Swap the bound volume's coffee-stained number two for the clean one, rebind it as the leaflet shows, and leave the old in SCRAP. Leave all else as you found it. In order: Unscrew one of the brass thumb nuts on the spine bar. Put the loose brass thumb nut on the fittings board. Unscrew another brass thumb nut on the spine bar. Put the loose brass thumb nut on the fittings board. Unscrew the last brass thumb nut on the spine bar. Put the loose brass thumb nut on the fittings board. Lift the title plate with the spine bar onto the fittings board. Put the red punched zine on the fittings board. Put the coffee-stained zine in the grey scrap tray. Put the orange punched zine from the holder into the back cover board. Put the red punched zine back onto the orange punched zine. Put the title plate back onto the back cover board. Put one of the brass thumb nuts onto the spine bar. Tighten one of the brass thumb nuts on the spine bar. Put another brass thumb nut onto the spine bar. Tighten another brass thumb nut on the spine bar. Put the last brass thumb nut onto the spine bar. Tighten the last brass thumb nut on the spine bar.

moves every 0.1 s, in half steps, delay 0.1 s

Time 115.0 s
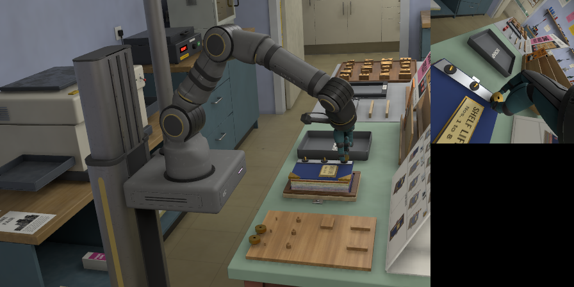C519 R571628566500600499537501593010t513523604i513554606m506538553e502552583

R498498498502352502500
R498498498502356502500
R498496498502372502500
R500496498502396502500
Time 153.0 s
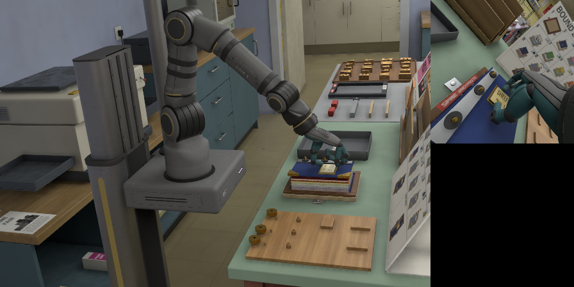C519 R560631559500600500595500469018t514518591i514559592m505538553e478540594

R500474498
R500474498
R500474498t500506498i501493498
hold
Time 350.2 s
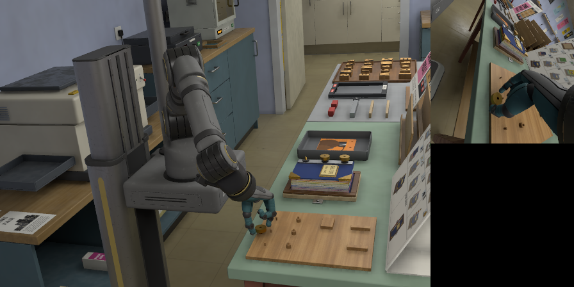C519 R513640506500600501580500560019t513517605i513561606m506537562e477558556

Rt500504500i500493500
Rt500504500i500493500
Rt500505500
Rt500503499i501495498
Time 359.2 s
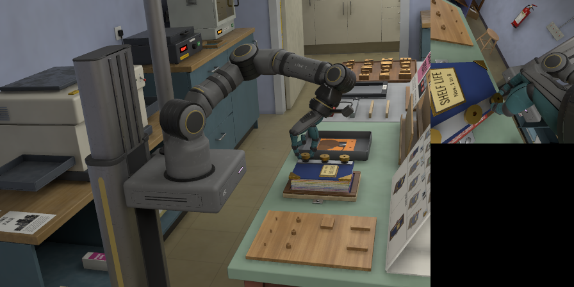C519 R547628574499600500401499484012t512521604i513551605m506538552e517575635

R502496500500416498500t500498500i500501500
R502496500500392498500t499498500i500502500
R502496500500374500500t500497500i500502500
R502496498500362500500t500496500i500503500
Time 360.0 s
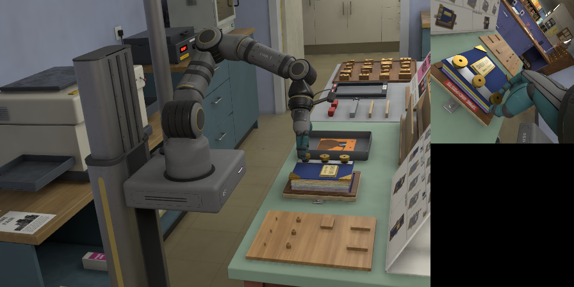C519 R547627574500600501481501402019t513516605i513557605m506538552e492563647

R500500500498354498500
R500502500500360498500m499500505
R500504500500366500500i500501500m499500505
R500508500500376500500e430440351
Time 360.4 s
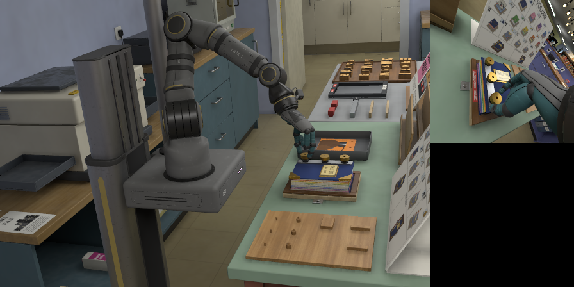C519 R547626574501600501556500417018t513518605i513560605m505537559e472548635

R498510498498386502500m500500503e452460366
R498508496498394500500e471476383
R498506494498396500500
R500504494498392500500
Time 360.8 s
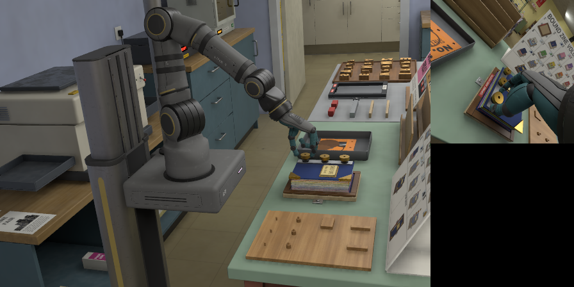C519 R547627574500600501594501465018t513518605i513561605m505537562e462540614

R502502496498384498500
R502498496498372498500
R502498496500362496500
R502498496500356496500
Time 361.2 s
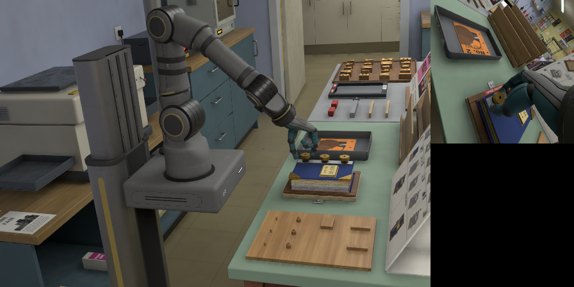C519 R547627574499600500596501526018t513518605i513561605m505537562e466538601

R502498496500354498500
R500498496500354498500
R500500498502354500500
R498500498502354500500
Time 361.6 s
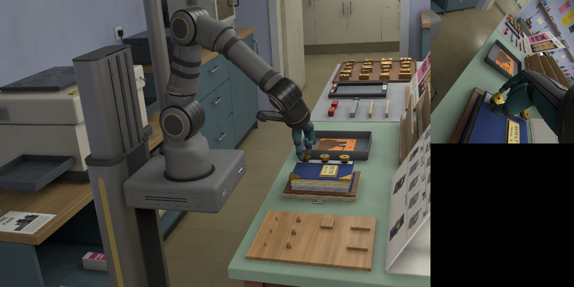C519 R547627574501600499550500587018t513518605i513561605m505537562e482540593

R500500498502356502500
R500500498500356502500
R500500500500362502500
R500500500500378500500
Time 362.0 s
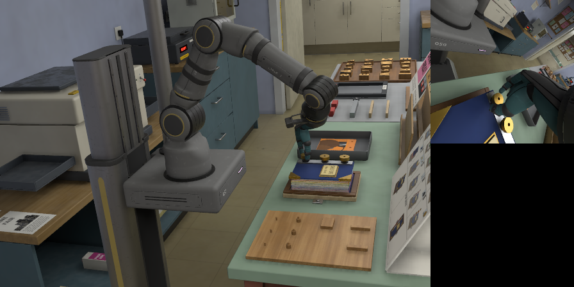C519 R547627574500600500474500596018t513518605i513561605m505537562e496546587

R500500500500402500500
R500500498500440500500
hold
hold
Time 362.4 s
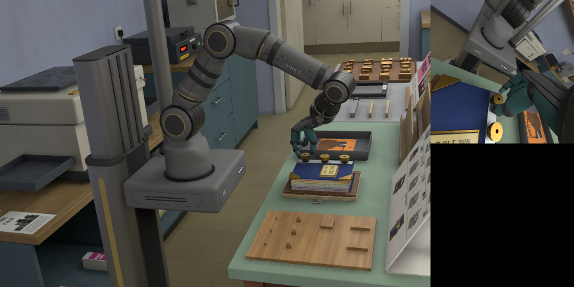C519 R547627574500600500430500571018t513518605i513561605m505537562e502550587

hold
R500498500500498500500
hold
hold
R502500498500502500500t500505500i500495500
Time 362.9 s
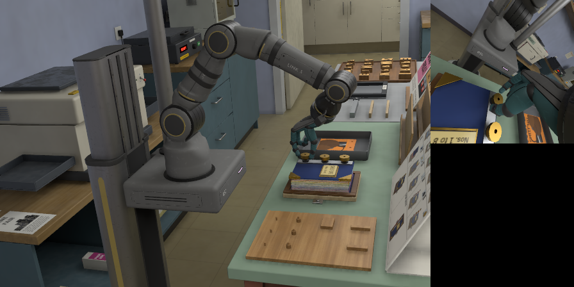C519 R547627574500600500428500569018t513518605i513561605m505537562e502550587

Rt500506500
R502500498500506500500i500494500
R502500498500508500500t500500499i500494500
R500500500500514500500t500499500i500494500
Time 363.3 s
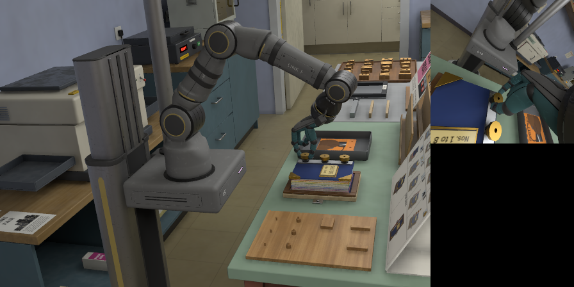C519 R547627574500600500429500570012t513522605i513556606m505537562e503550587

R502500500500522500500t501506499i501495499
R502500498500542500500t501512498i501491497m500500497
R502500498500566500500t502516496i502487495
R500500498500598500500t501512497i501489496
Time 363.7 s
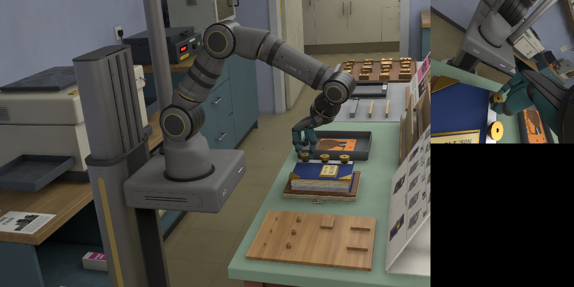C519 R548627574500600500437500577011t513522605i513555606m505537562e502550587

R500500498500626500500i502489496m500500497
R500498498500644500500t501512497
R500498498502652500500i502487496m500500497
R500498498502654500500t502513496m500500497
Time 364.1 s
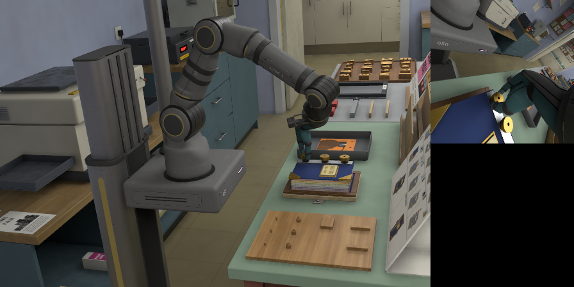C519 R548627574500600499491501600010t512523604i513555605m505537558e495546587

R500498498502654498500
R500498498502656498500m500500498
R500500498500654500500m500500498
R498500498500652500500
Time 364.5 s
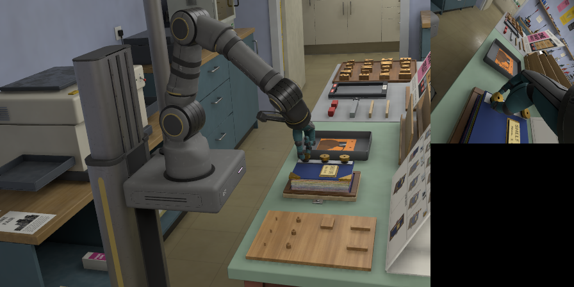C519 R548627574500600500567500574010t513524604i513555605m505537555e480540594

R498500498500648500500
R498500498500636498500
R500498498500620498500
R502496498498606496500
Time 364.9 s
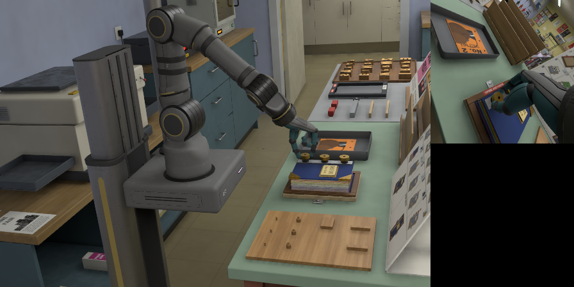C519 R547627574499600500600501502009t513524604i513555605m505537554e464538603

R504496500498600498500
R504498500498600498500
R502500498500602500500
R502500498500614500500
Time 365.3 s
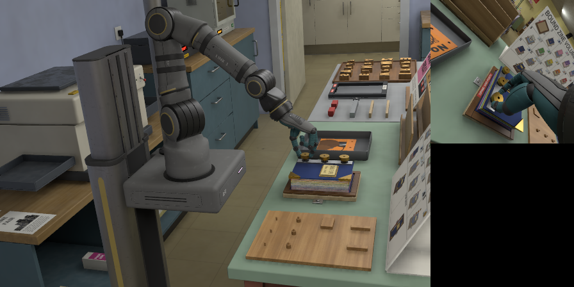C519 R548627574500600501586500448009t513524604i513555605m505537554e464540617

R500502498500630502500
R500504498500644502500e607594629
R498506498500652502500
R498506498500656500500
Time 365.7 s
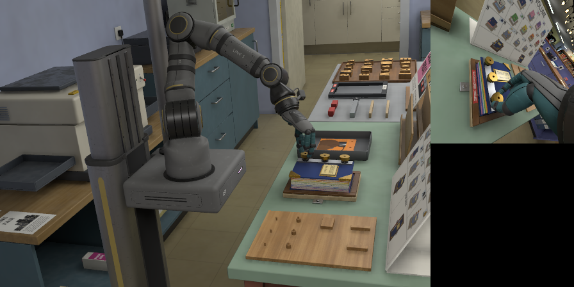C519 R548626574500600500536500407009t513524604i513555605m505537554e476550639

R500504498500656500500
R500502500500656500500
R502500500502654500500
R502500500502638500500
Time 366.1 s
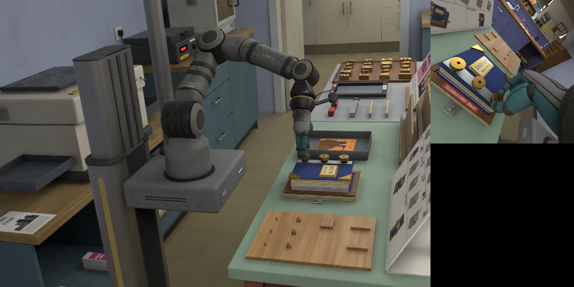C519 R547627574501600500455500411010t513524604i513555605m505537554e496565646

R502500500502616500500
R502498500502596500500
R502498500502582500500
R502498498502562500500
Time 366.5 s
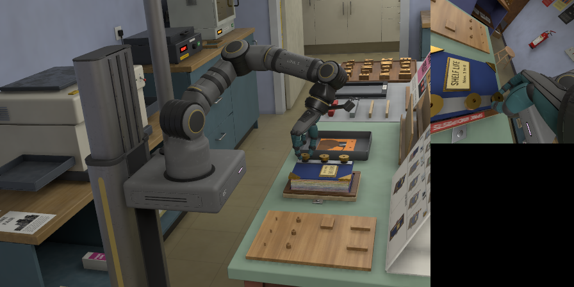C519 R547627574500600499409500460010t513524604i513555605m505537554e512573639

hold
Rt500512497i502486496m500501499
hold
hold
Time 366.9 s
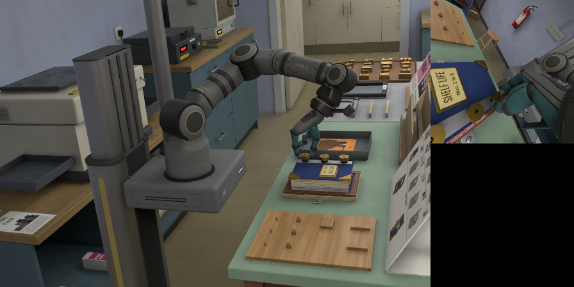C519 R547627574499600500401499485010t513524604i513555605m505537553e517575634

R500498500500486498500t501511497i502487496
R500498500500468498500t501505499i501494499
R500500500500440498500t500499500i500500499
R500500500500418500500i500501500
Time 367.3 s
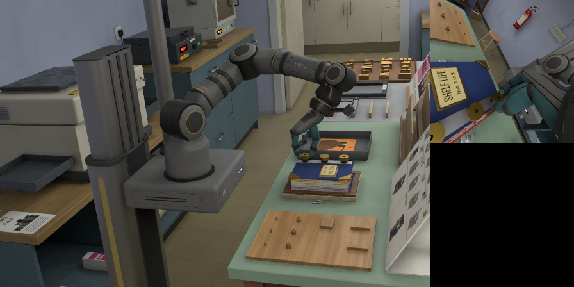C519 R547627574500600500402500480010t513524604i513555605m505538553e516575635

R500500498500392500500t499498500i500501500
R500498498500374500500t499497500i500502500
R500498498500362500500t499496500i500503500e386440543
R500498498498356500500
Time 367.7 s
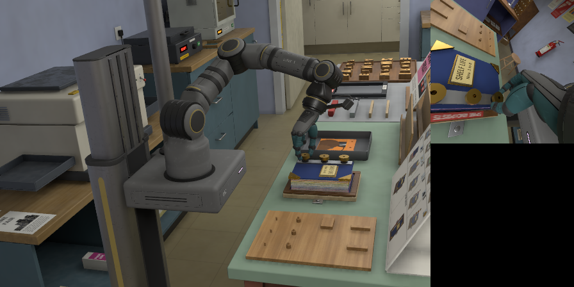C519 R548627574501600501424501435014t513522604i512558606m505538553e506571643

R500498500498356500500m500499502
R500500500498354500500t500499500m500499505
R500500500498354500500
R500500498498356500500m500500505
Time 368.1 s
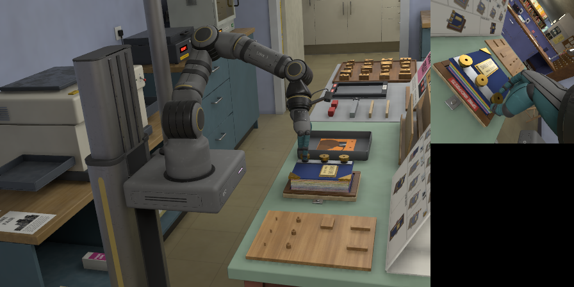C519 R548627574500600501491501400017t512519604i512560605m505537555e487559645

R500502498498360500500m500500505
R500504500500366500500e410420354
R498506500500378500500e430440355
R498508498500390500500m500500502e452460368
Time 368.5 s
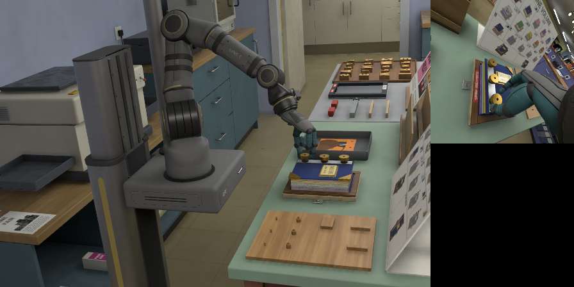C519 R548626574500600500563500422017t512519604i513560605m505537561e469544629

R498508496498398500500e469476383
R498506494498398500500e486486397
R500504496498394500500
R502502496498388498500
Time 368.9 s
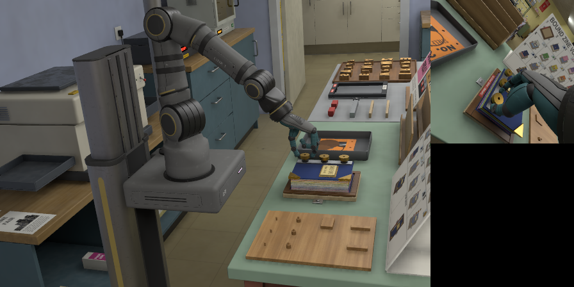C519 R547627574500600501595501470017t512519604i513560605m505537562e462539609

R504500496500378498500
R504498496500366496500
R502498496500358498500
R500498496500354498500
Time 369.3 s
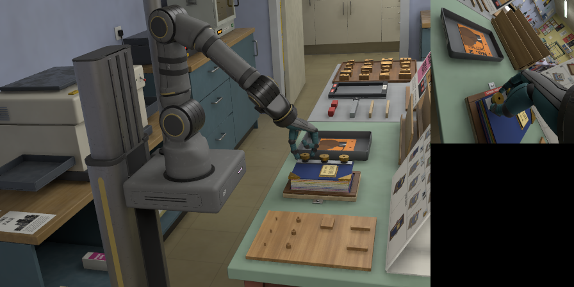C519 R547627574499600500595501532017t512519604i513560605m505537562e469538599

R500498496500354498500
R500500498500354498500
R500500498502356500500
R498500498502356500500
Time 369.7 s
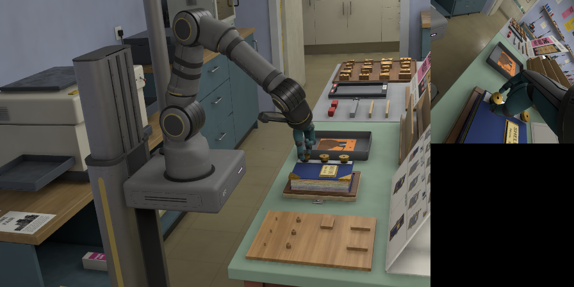C519 R548627574500600499544500590017t512519604i513560605m505537562e485542591

R498500498500356502500
R500500498500360502500
R500500500500374502500
R502500500500396502500
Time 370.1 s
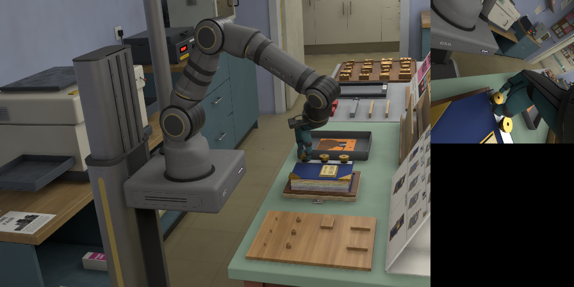C519 R547627574501600500468500595017t512519604i513560605m505537562e498548587

R500500500500432500500
R500500500500464500500
hold
hold
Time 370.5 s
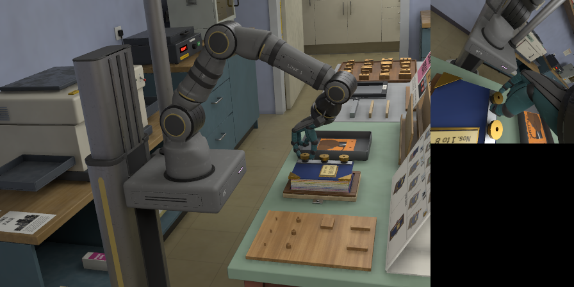C519 R547627574500600500429500571017t512519604i513560605m505537562e503550587

hold
Ri500499500
Rt500504500i500494500
R500498498500502500500
R500498498500504500500t500504500i500494500
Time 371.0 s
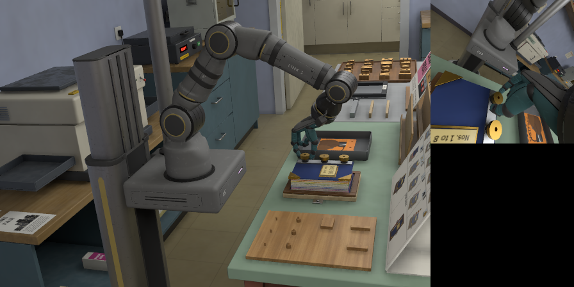C519 R547627574500600500428500570016t512519604i513559606m505537562e503550587

R500500498500508500500t500504500i500499499
R500500498500514500500t501502500i501495499
R500500498500522500500t501507498i502490497m500500498
R498500498500542500500t501512497i502485496m500500497
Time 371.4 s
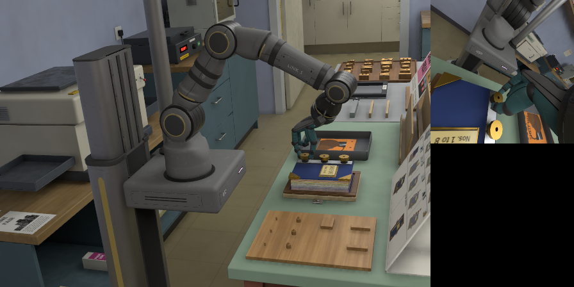C519 R547627574500600500431500572012t512522605i513557605m505537563e503550587

R498500498500566500500t502512496i502485495
R498498498500600500500t502512497i502485496m500500497
R500498498500626500500m500500497
R500498498500644500500t503512497
